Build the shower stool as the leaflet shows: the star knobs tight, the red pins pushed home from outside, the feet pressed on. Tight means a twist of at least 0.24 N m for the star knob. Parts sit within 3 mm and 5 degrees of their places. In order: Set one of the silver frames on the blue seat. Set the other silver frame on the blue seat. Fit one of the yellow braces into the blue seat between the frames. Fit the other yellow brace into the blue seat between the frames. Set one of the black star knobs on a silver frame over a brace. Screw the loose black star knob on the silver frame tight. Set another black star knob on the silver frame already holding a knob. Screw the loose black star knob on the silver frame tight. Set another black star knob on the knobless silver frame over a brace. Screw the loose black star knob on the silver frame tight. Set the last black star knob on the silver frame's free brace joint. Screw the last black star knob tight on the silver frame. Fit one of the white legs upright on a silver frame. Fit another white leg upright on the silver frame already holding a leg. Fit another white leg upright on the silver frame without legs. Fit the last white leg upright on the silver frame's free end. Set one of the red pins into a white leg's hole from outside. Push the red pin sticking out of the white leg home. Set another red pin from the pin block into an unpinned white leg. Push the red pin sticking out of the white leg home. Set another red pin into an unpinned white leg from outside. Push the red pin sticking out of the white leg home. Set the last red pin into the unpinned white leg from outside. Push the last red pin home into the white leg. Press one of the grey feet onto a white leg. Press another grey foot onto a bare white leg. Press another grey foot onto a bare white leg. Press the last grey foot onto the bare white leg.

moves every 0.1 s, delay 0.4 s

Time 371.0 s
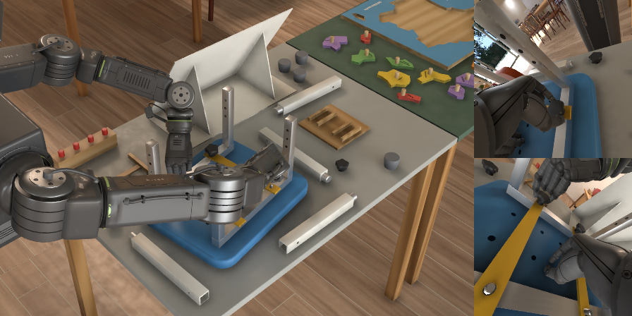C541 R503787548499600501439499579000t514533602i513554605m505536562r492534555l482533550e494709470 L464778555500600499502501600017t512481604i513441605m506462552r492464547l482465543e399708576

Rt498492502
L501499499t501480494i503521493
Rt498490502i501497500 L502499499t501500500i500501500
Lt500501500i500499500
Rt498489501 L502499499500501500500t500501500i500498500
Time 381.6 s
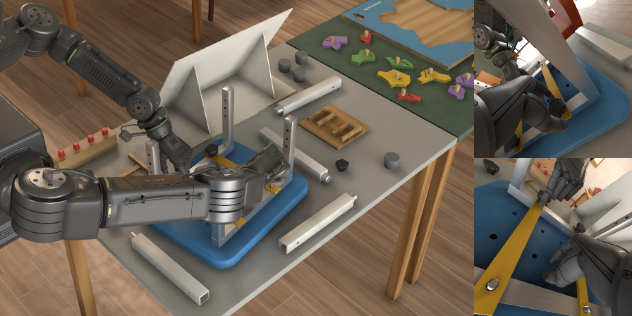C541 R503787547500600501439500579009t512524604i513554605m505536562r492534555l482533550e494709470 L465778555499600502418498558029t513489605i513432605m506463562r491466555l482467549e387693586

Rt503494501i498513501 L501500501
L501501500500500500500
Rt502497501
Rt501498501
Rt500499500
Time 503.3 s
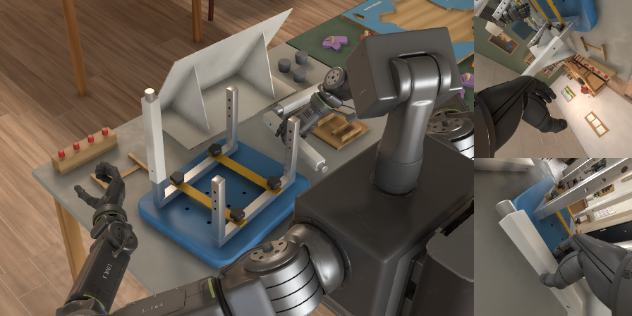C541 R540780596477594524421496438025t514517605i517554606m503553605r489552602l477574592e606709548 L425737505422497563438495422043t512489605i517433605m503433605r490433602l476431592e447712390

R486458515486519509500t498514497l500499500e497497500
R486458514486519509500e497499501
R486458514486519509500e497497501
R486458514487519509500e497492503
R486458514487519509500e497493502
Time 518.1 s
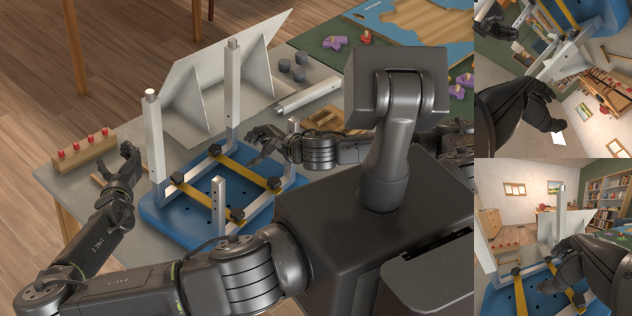C541 R511746541430571509493480598059t512503605i517575606m503575605r489575603l477576591e618720522 L435737526440497580420495440043t512489605i517433605m503433605r490433602l476431592e433711407

R549533498499481486500
R550533499499481486500
R549534499499482486500
R547534498499482487500
R541535498500485489500
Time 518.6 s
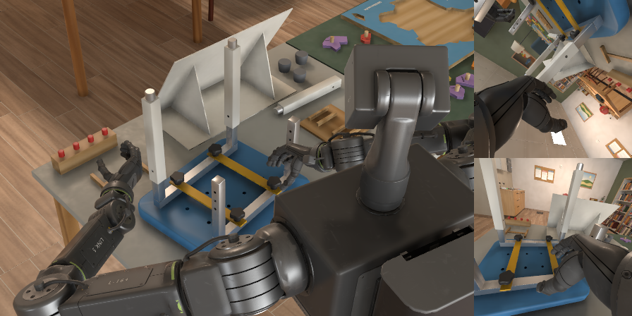C541 R528759537447584491462486591059t512503605i517575606m503575605r489575603l477576591e634711519 L436737526440497580420495440043t512489605i517433605m503433605r490433602l476431592e433711407

R533535498500487491500
R520532498500492494500
R510526499
R503517499
hold
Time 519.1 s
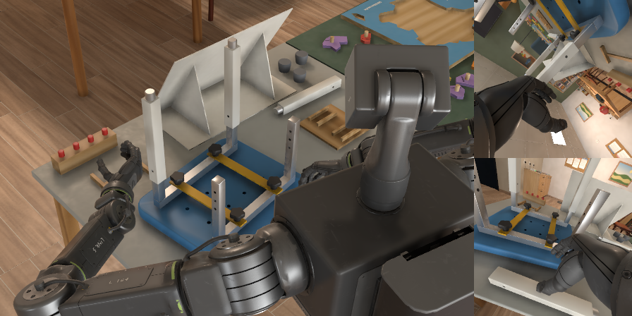C541 R548774536468592479438496578059t512503605i517575606m503575605r489575603l477576591e645703515 L436737526440497580420495440043t512489605i517433605m503433605r490433602l476431592e433711407

hold
hold
hold
hold
hold
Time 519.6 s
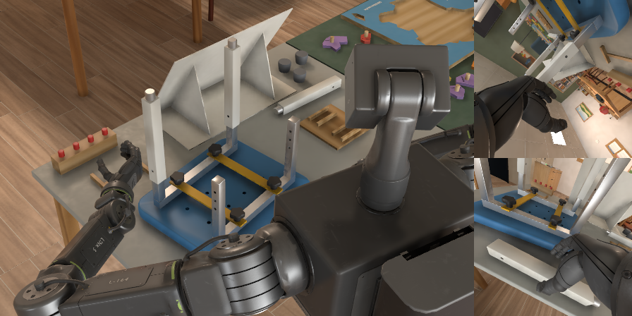C541 R554784536474594477432500574059t512503605i517575606m503575605r489575603l477576591e644705515 L436737526440497580420495440043t512489605i517433605m503433605r490433602l476431592e433711407

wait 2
R499504499t500504500i500497500m500495500r500496500l500495500
R499508499500500499500l500495500
R499513499t500504500m500495500r500496500l500496500
R500514499t500504500i500497500m500495500r500495500l499500499
R500514499t500504500i500497500m500495500r500495500l499502498
R500513499t500504500i500496500m500495500r500495500l499503498
R500512499t500504500i500496500m500495500r500495500e494505503
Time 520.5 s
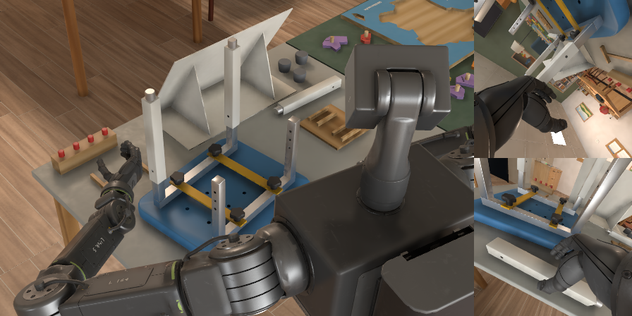C541 R553786536475594477432500574053t513506605i517572606m503571605r489572603l478569593e643706515 L436737526440497580420495440043t512489605i517433605m503433605r490433602l476431592e433711407

R500509499t500504500i501496500m500495500r500495500l500498499
R500506499t500504500i501495500m500495500r500494500l500495500
Rt500504500i500495500m500495500r500494500l500494500
Rt500505500i500494500m500495500r500494500l500494500
Ri500494500m500495500r500494500l500495500
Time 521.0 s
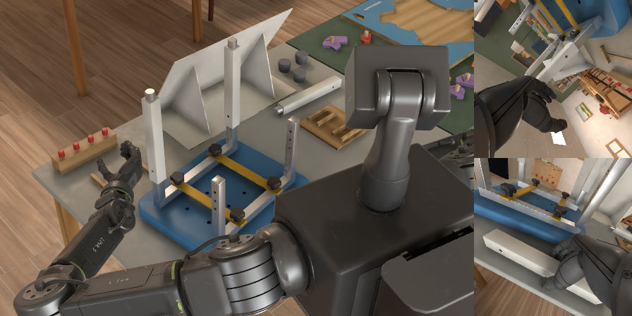C541 R553792536475594477432500574041t513512605i517567606m503564605r489565603l477570592e641709515 L436737526440497580420495440043t512489605i517433605m503433605r490433602l476431592e433711407

Rt500505500i500494500m500494500r500494500l500495500
Rt500500499i500493500m500499500r500494499l500495500
Ri500493500r500499499l500495500
Rt500502499i500497499m500498499r500498499l500495500
Rt500509499i500498499m500497499r500499500l500493500
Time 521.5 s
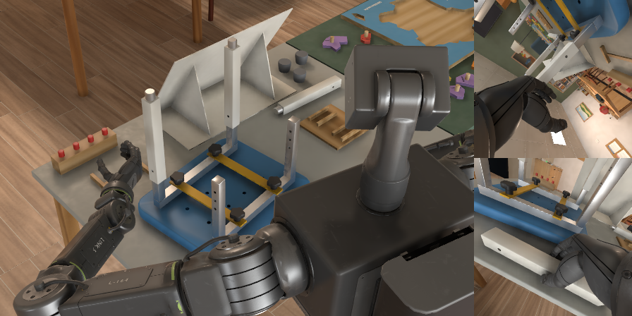C541 R553793536475594477432500574028t513517605i518559606m503557606r489557603l477561592e641709516 L436737526440497580420495440043t512489605i517433605m503433605r490433602l476431592e433711407

Rt501515498i500496498m500496499
R500493499t501518497i499494498m500496499
R500483499t500516497i499492498r500498500l501499500
R499468501503498500500m501495499l501499500
R497456504506495501500m501495498r500497499
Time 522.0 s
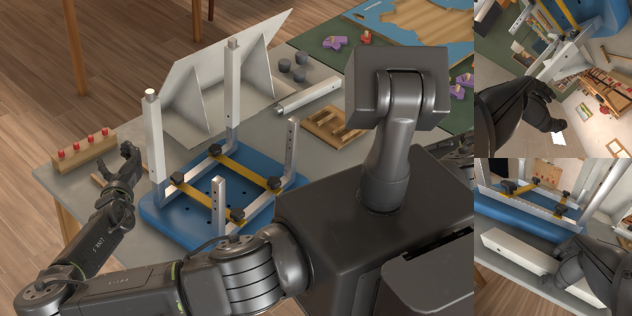C541 R553793536475594477432500574026t513516604i518555606m503555605r489554602l477553592e641709516 L436737526440497580420495440043t512489605i517433605m503433605r490433602l476431592e433711407

R496449507511491501500
R494448509515487502500
R493449511517485502500
R492451513518484502500
R492452513519484502500
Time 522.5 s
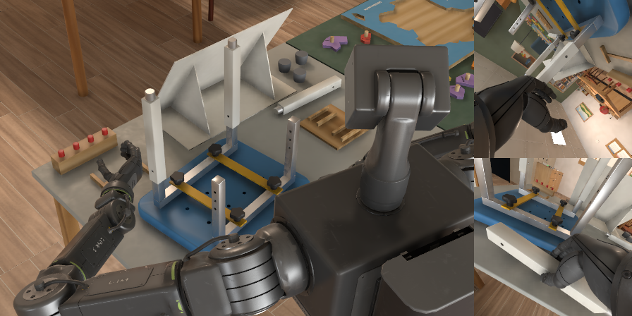C541 R553782537475595480430497571024t514518605i517555606m504555606r489554602l477552592e643705516 L436737526440497580420495440043t512489605i517433605m503433605r490433602l476431592e433711407

R492452513519484502500e504478500
R492452513519484502500e503479500
R493452513519484502500t498515496r501499500e503478500
R493453513519484502500e502479500
R493455513519484502500e500479500 Le500499501
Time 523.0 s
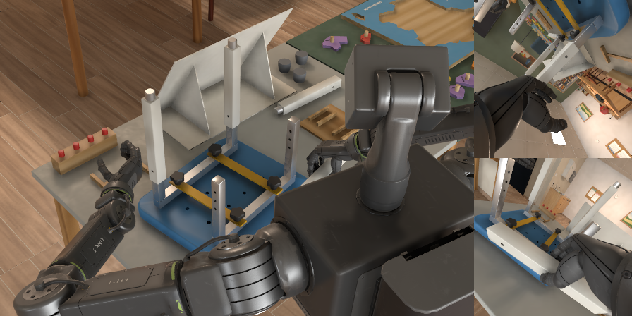C541 R549761543475597499417479551024t514518605i517555606m504554605r489553602l477552592e647695515 L436737526440497580420495440043t512489605i517433605m503433605r490433602l476431592e433711407

R493457513519484502500e499480500
R493459513519484502500e497484501
R493461513520484502500e498489501
R493463513520484502500
R493465513520484502500
